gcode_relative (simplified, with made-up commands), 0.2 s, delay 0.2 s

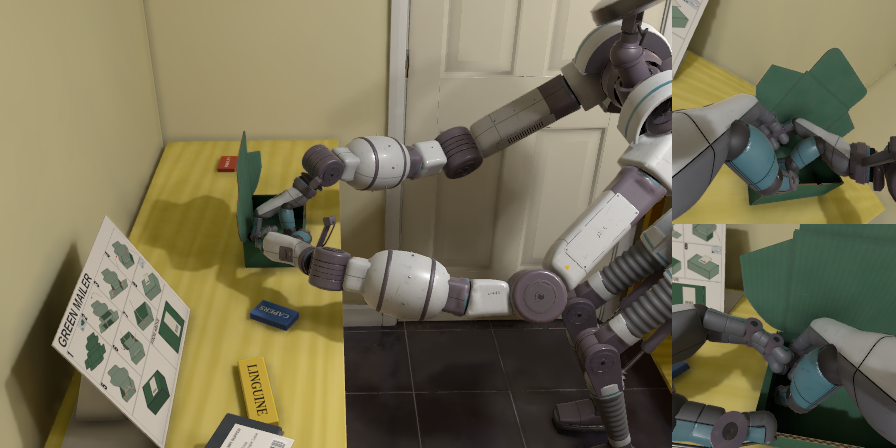R 988 115 830, 7 43 -90, 99 -14 0, 21, tips 21 38 153, 30 78 154, 6 79 155. L 945 135 896, -6 -95 -31, -100 6 1, 49, tips 21 -23 154, 30 -93 155, 8 -92 154. Base. Camera 834 1729 1902, 0 -85 -52, -100 1 -1

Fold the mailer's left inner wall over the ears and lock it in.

T1 G91 G1 X0.0 Y0.0 Z0.0 A0.0 B0.0 C0.0 S22.2
T1 M100 (middle) -0.8 -1.2 -0.7
T2 G91 G1 X8.2 Y17.3 Z20.1 A4.5 B-0.9 C-0.7 S50.8
T2 M100 (middle) -1.0 -0.7 -0.5
